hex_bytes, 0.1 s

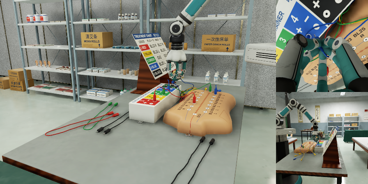R 195 250 1154, 0 100 0, 76 0 -66, 4, tips 0 -14 144, 9 -6 146, 6 5 145, -3 8 144, -12 -2 145. Base. Camera 395, 0 27 96, 100 1 0

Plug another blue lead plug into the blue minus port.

8137FE843800800800F3B800800800800800800800800800800800800800800800800800800
